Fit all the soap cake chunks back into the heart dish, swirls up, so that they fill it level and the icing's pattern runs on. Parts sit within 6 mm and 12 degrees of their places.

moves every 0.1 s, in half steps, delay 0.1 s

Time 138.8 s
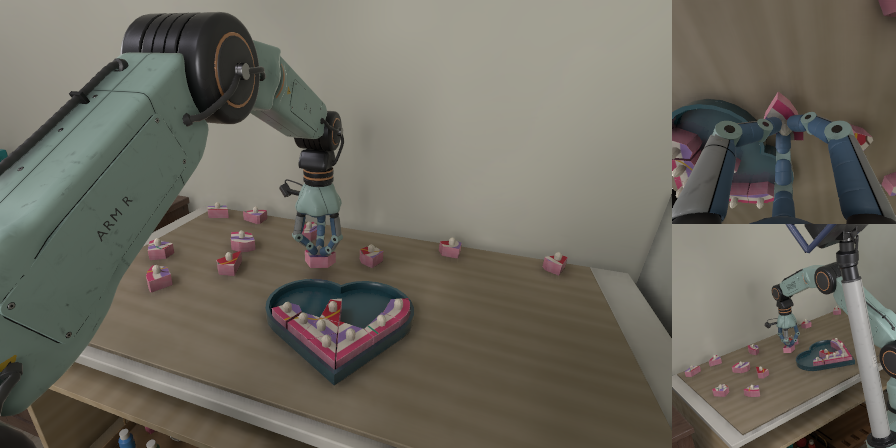C524 R490594429501600501583499556008t500489643i512506643m490505643e463500351

R476496449498426502500
R476498449498426502500
R476498449500426500500
R474498448500426500500
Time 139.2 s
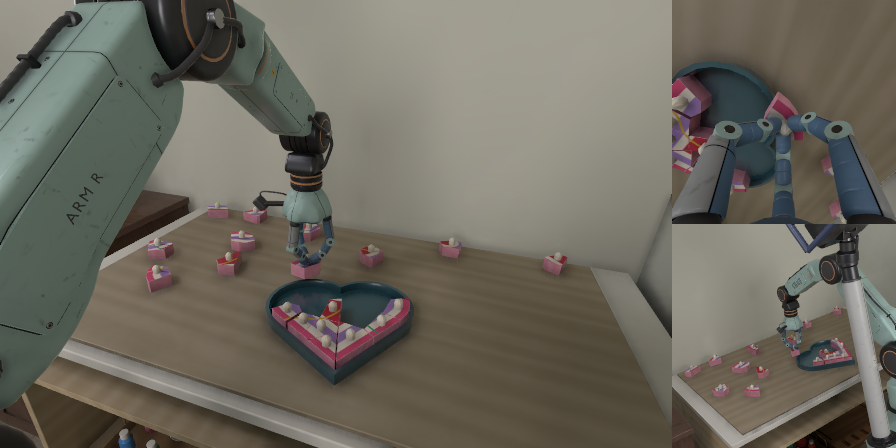C524 R485593417500600501540499592008t500489643i512506643m490505643e460490343

R474498448498426500500
R474496450498426500500
R476492451500426500500i477489484m522490485
R478490453500432500500
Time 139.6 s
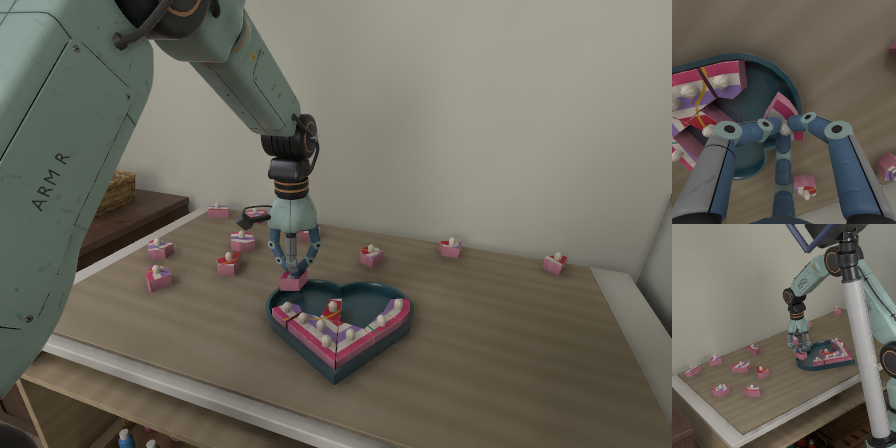C524 R480593407500600501492499600008t500489643i512506643m490505643e458485337

R481492459498442500500
R486496468498454500500
R490500481498470500500
R495502489498486502500
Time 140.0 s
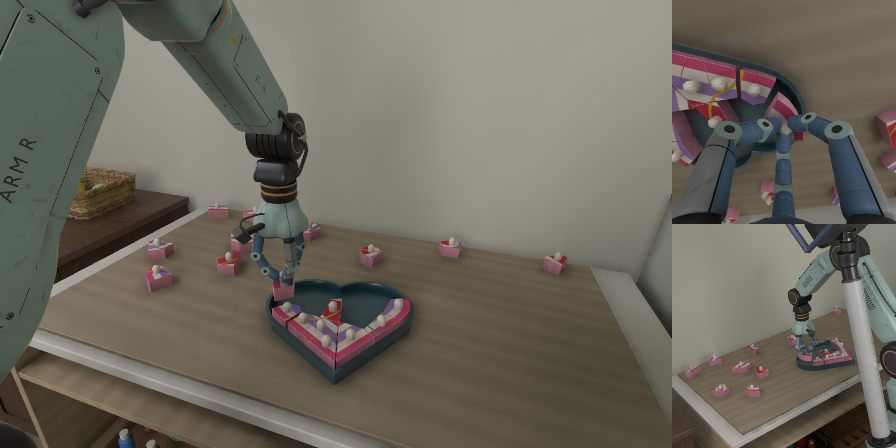C524 R477591399500600501454499589008t500489643i512506643m490505643e455479330

R498502498
R500502500500500500500t500514492m523491485
R500502500
hold
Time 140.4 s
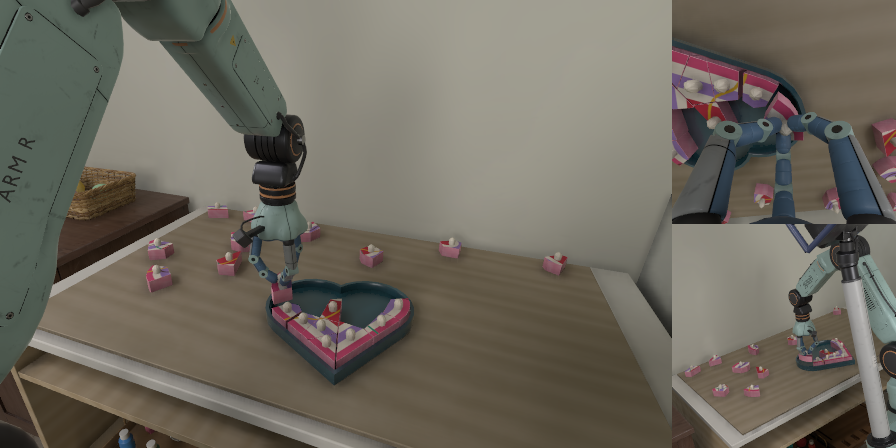C524 R476592399500600501450499587008t500489643i512506643m490505643e455478330

hold
R502500500502498500500
R502502500504498502500
R502504500
R500506500
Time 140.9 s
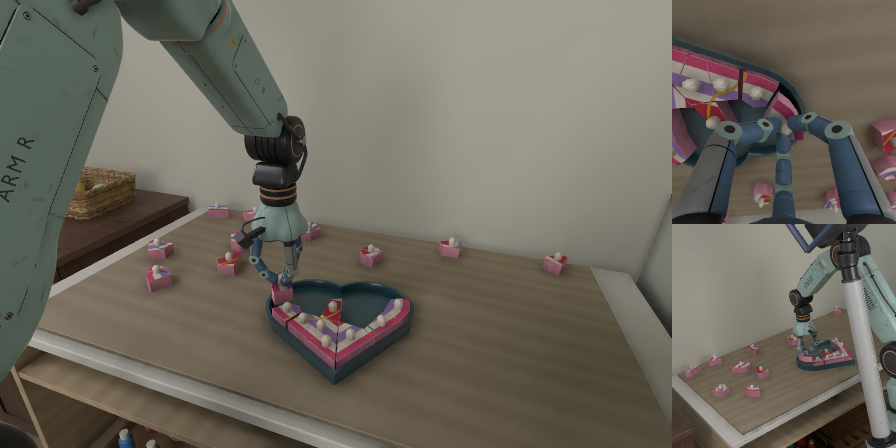C524 R477592399499600503450497586008t500489643i512506643m490505643e456478330

R500508500
R500510500
hold
R500502500
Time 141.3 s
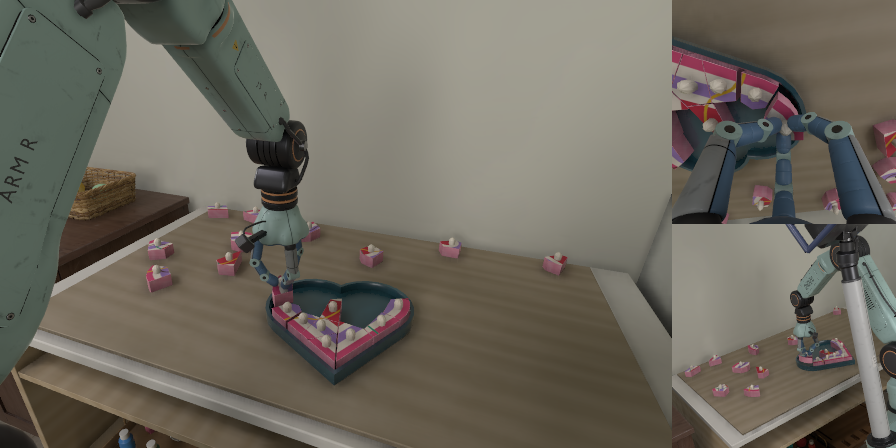C524 R477594399499600503450497586008t500489643i512506643m490505643e456479331

hold
Ri476489483m523491484
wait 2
R500510500
R498520498502502500500
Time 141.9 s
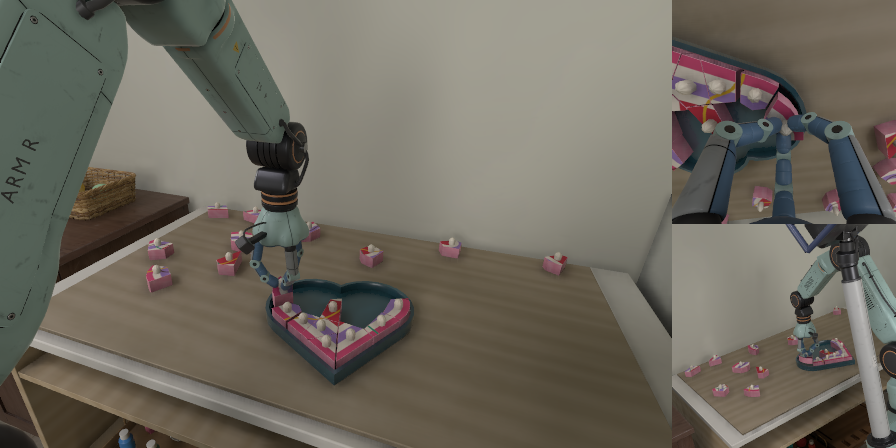C524 R477594399499600503450497586008t500489643i512506643m490505643e456479331

R497522496
R493516493
R493512493
R495506495
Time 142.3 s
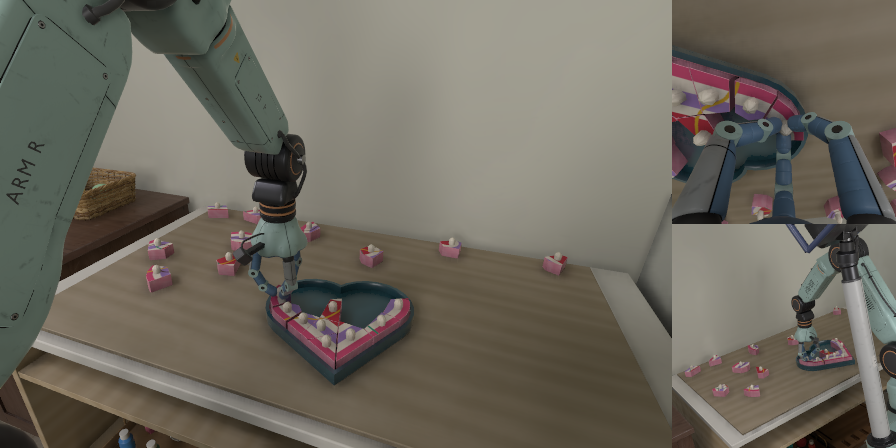C524 R476599397499600503450497587008t500489643i512506643m490505643e456480332

R498502498
hold
Rt500513493i476489484m524492484
R498502498
hold
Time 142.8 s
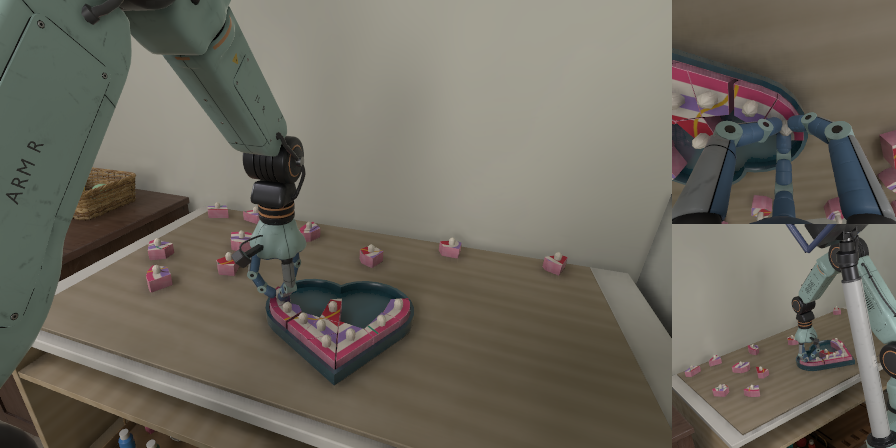C524 R476599397499600504450496587008t500489643i512507644m490506643e456480332

hold
Rt500507497i487494493m513495493
R498500498t500499500i499500500m501500500
Rt500498500i502501500m498501500
R498500498t500496500i503502500m497502500
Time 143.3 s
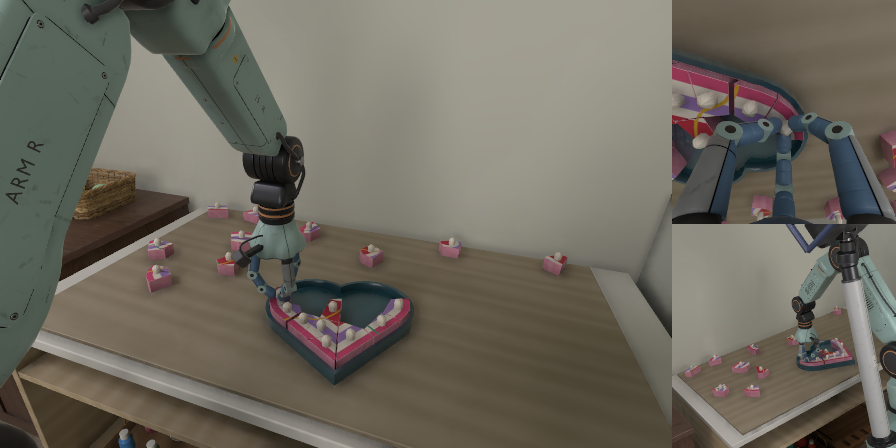C524 R475599397499600504450496587011t500488643i513507644m488506644e456480332

R500498500t500488501i510506501m490506501
R500494500t500483502i513507501m485509501
R500480500t500486503i511506502m487508502
R501468504500500498500t500503502i497498502m503498502
